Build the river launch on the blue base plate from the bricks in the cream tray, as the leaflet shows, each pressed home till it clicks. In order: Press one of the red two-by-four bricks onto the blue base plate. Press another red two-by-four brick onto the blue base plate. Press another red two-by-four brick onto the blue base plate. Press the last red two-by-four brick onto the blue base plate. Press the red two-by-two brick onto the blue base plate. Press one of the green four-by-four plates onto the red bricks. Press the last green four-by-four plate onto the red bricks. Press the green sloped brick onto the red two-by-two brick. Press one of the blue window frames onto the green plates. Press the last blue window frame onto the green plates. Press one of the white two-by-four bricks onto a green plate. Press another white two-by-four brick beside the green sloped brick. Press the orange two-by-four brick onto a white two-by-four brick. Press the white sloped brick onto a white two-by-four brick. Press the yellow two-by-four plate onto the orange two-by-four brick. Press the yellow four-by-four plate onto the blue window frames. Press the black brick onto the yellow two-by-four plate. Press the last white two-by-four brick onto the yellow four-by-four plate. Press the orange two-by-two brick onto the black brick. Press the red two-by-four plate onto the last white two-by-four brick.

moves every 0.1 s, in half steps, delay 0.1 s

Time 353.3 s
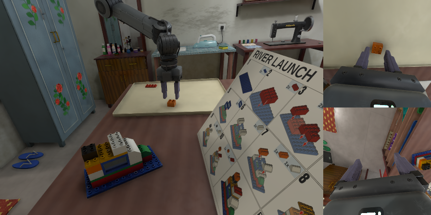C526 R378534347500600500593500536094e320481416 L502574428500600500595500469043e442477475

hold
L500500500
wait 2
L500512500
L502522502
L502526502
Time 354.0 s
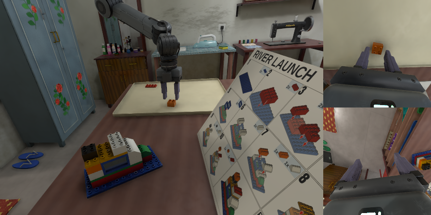C526 R378534347500600500593500536094e320481416 L502575428500600500595500469043e443477475

L500524500
L500516500
L500508498
L500504500
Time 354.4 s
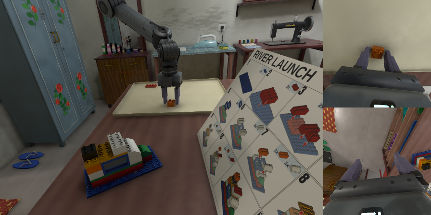C526 R378534347500600500593500536094e320481416 L502580428500600500595500469043e445477474

hold
hold
L500500500500500500476
hold
hold
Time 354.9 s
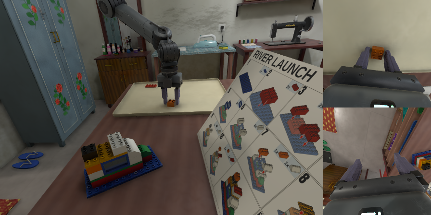C526 R378534347500600500593500536094e320481416 L502581428500600500595500469043e445477474

hold
hold
hold
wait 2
L500490500
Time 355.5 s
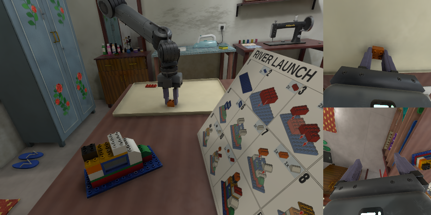C526 R378534347500600500593500536094e320481416 L502581428500600500595500469030e445477474

L500480498
L493472489500498500500
L487470476500494500500
L476468455500488500500
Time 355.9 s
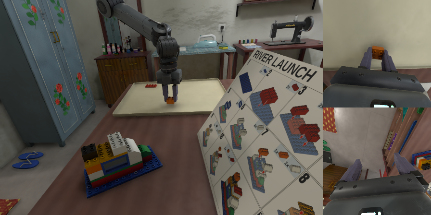C526 R378534347500600500593500536094e320481416 L501576426500600500595500470030e443477475

L464468433500484500500
L458470418500482500500
L455472414500480500500
L455474412500480500500
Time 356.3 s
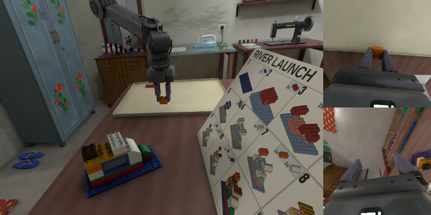C526 R378534347500600500593500536094e320481415 L493569411500600500598500482030e438478470

L453476411500480502500
L455474412500480502500
L453474411500480500500
L453474411500482500500
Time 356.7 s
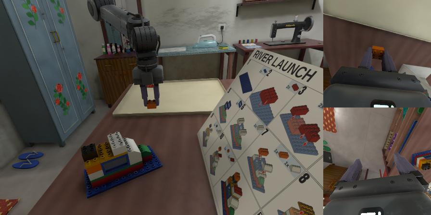C526 R378534347500600500593500536094e320481415 L483563392500600500600500498030e437480464

L455476414500480500500
L453476411500480500500
L453474413500480500500
L453474411500480500500
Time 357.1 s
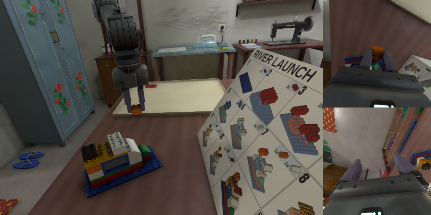C526 R378534347500600500593500536094e320481415 L472558372500600500599500513030e442483457

L455476412500480500500
L455474412500480502500
L453474411500480502500
L453480411500480500500
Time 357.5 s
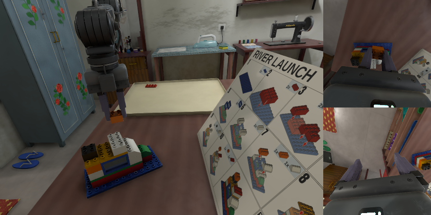C526 R378534347500600500593500536094e320481415 L462552353499600500596500529030e447485443

L455486414498482500500
L461498424498484500500
L467510441500486500500
L480518465500492500500
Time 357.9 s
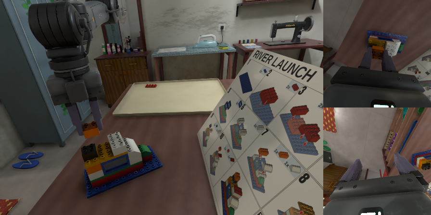C526 R378534347500600500593500536094e320481415 L453550335500600500591500541030e448485427

L492520485
L498516498
L500508500
L500504500500498500500
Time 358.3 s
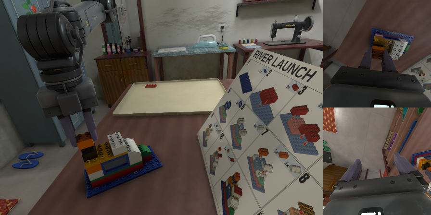C526 R378534347500600500593500536094e320481415 L451554332500600500590500543030e447484421

L500504500
L500502500500500500500
hold
hold
L502502500
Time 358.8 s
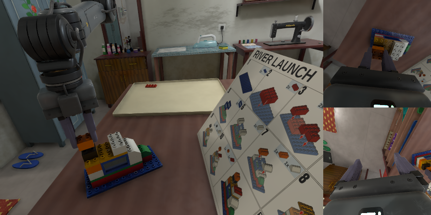C526 R378534347500600500593500536094e320481416 L451555332500600500590500544030e447484421

L502504500500502500500
L500506500
L500508500
L500510500
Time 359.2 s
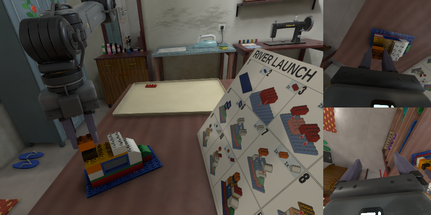C526 R378534347500600500593500536094e320481416 L451555332500600500590500543030e447484421

L500508500
L498510502
L498512504
L497516506
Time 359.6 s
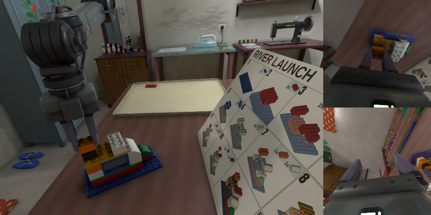C526 R378534347500600500593500536094e320481416 L451557332500600500590500543030e447483420

L495520505
L495518505
hold
hold
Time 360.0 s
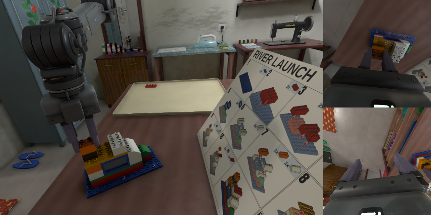C526 R378534347500600500593500536094e320481415 L451558332500600500590500543030e447483421

L498508504
L500502500500500500510
L500500500500500500509
hold
hold
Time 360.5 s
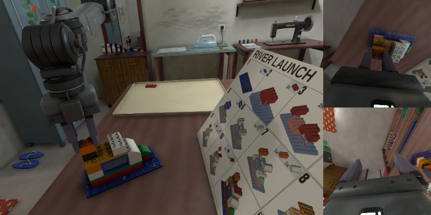C526 R378534347500600500593500536094e320482416 L451558332500600500590500544034e447484420

L500498500
L500488500
L500476502
L501458510
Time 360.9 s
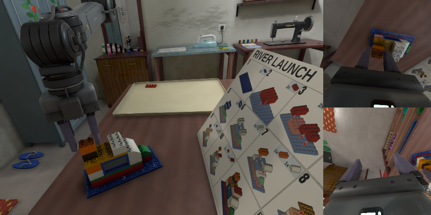C526 R378534347500600500593500536094e320481416 L451556332500600499590500543039e447484421

L503442523500502500500
L508446549502506500500
L510462576502510500536
L514486597500512500500
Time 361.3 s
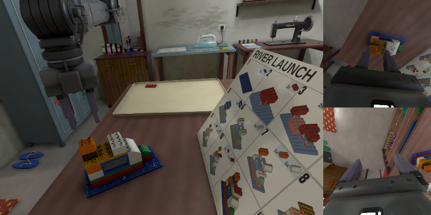C526 R378534346500600500593500536094e320481416 L452545339500600500591500541039e449485428

L517506605500512500500
L517516607502512500500
L515520605502512500500
L515522605500512500500
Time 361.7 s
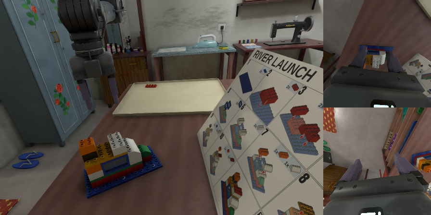C526 R378534347500600500593500536094e320481416 L456546365500600500595500531072e447484455

L515522607500512500500
L517520607500512500500
L515520605500512500500
L515520605500512500500
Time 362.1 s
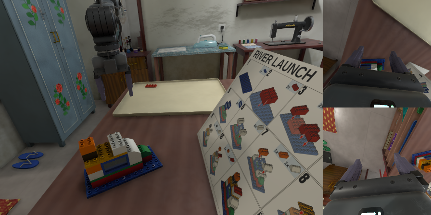C526 R378534347500600500593500536094e320481416 L459550386500600500597500523075e442478471

L515520605500512500500
L515522605500512500500
L515522605500512500500
L517520605500512500500
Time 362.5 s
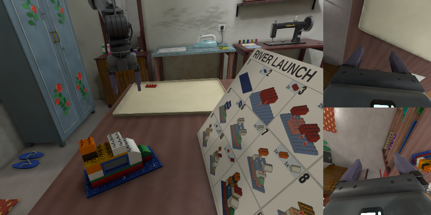C526 R378534347500600500593500536094e320481416 L463555409500600499599500514075e430468485

L517520605500512500500
L515520605502512500500
L515520605502512498500
L517520605500512498500
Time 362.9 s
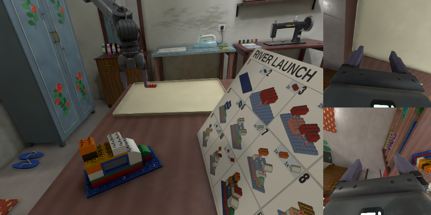C526 R378534347500600500593500536094e320481416 L466559432500600500600500504075e419459492

L517520607500512500500
L515520605500512500500e508468531
L517520605500512500500e512470530
L515520607500512500500e518470531
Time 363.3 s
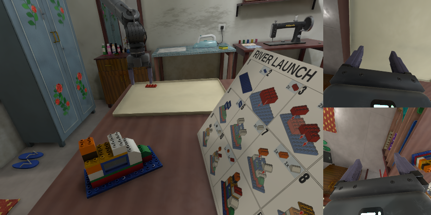C526 R378534347500600500593500536094e320481416 L470564456500600500600500495075e420451500

L517520605500512500500e522472529
L517520605500512500500e512484516
L515522603500512500500e492500497
L511522590500512500500e484514484
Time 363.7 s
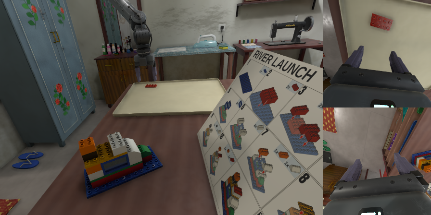C526 R378534347500600500593500536094e320481416 L474568479500600500599500485075e424446505

L509522574500510500500e490520481
L508520549e500516488
L505516527502502500500e506510497
L503510510
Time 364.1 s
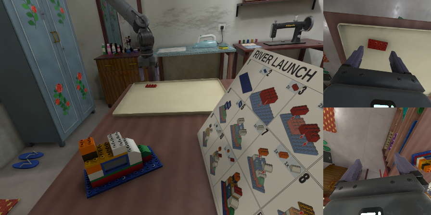C526 R378534347500600500593500536094e320481416 L475573493500600499598500480075e422449502

L501506504
hold
hold
hold
L498514500
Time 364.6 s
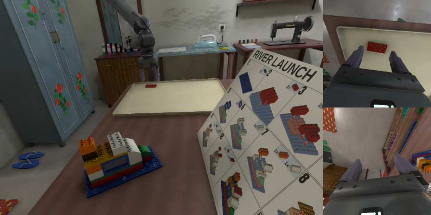C526 R378534347500600500593500536094e320482416 L476574494500600500598500479075e423450502

L500530500500502500500
L500536500
L500532500
L500520500
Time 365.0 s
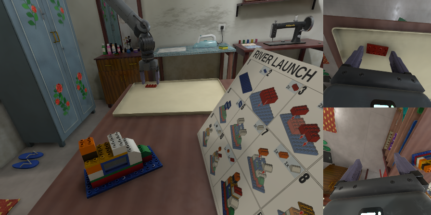C526 R378534347500600500593500536094e320482416 L476579494500600500598500478075e426453501

L500510500
hold
hold
L500500500500500500476
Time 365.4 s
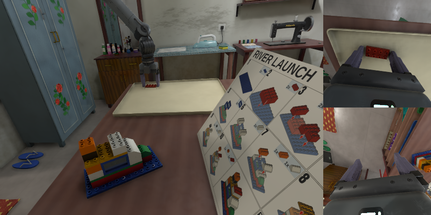C526 R378534347500600500593500536094e320482416 L475583495500600500598500478075e427454500

hold
hold
hold
hold
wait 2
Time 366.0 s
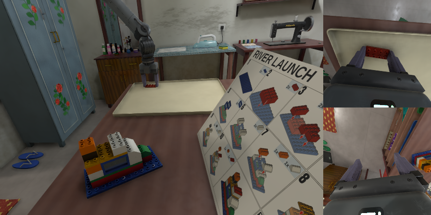C526 R378534347500600500593500536094e320482416 L475583495500600500598500478063e427454500

hold
L500488500
L500478498
L500472486500502500500
L498470466500506500500
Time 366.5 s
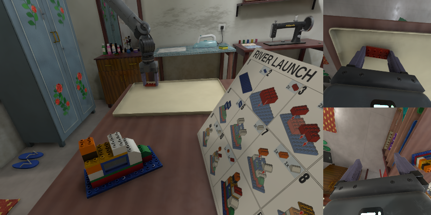C526 R378534347500600500593500536094e320482416 L476580494500600500598500478063e426453501

L496472437500510500500
L495474417500514500500e479500489
L493478400500516500500
L494480392500516500500
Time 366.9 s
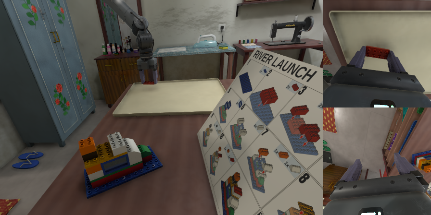C526 R378534347500600500593500536094e320481416 L475574482500600500596500471063e422451501

L494482392498518500500
L493482394498518500500
L493482394500518500500e507526481
L494482392500518500500e509530477
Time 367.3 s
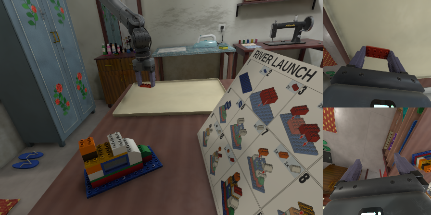C526 R378534347500600500593500536094e320481415 L473569458500600500591500459063e422454498

L494482392500518500500
L493482394500518500500
L496482393500518500500
L496482393500518500500
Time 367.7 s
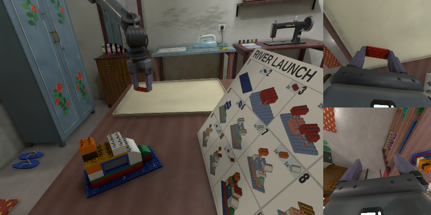C526 R378534347500600500593500536094e320481416 L472565435500600500585500447063e425461493

L494482392500518500500
L493482394500516502500
L493482394498516502500
L493482394498518500500
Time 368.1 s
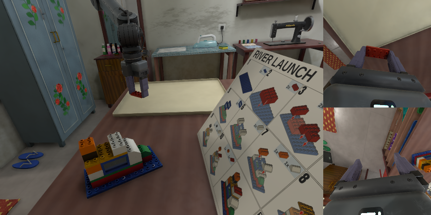C526 R378534347500600500593500536094e320481416 L470561411500600500577500436063e434470484

L493482394500518500500
L493482394500518500500
L492482392500518500500
L496482393500518500500
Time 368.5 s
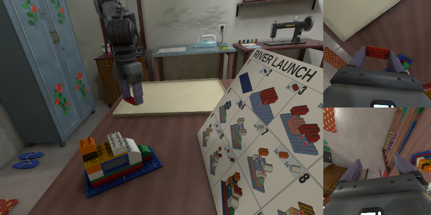C526 R378534347500600500593500536094e320481415 L468557387500600500567500426063e441479469

L494482392500518500500
L494482392500518500500
L493482394500518500500
L493484396500516500500
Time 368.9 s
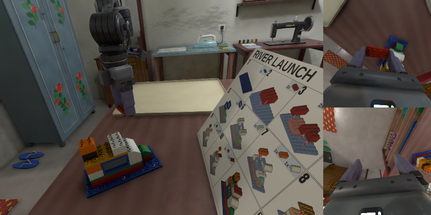C526 R378534347500600500593500536094e320481415 L467553364500600500556500417063e447485449

L494488406500514500500
L496492421498514500500
L497500445498510500500
L498506469
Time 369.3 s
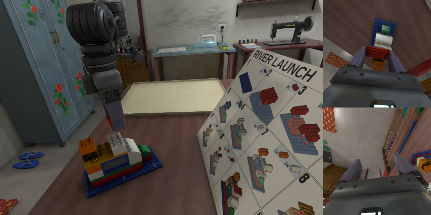C526 R378534346500600500593500536094e320481415 L466551343500600500546500411063e452485430

L500508488500502502500
L500508498
L500506500500500500500
L500504500
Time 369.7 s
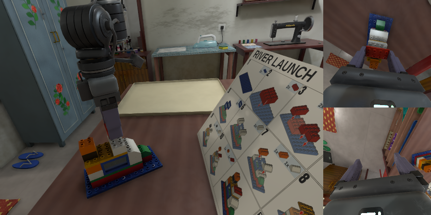C526 R378534347500600500593500536094e320481416 L466552339499600500544500410063e453484426

hold
hold
hold
L500510500
L500520502
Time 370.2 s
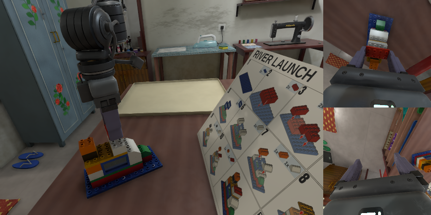C526 R378534347500600500593500536094e320481416 L466553339500600500544500410063e453484426

L500524502
L500524500
L500518500
L498510500
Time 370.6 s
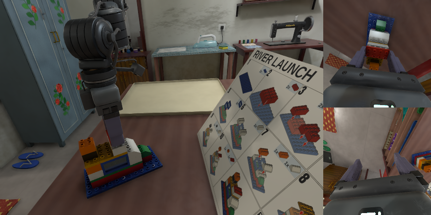C526 R378534347500600500593500536094e320481416 L466557339500600500544500410063e455484425

L498512502
L495516505
L495524507
L493530509
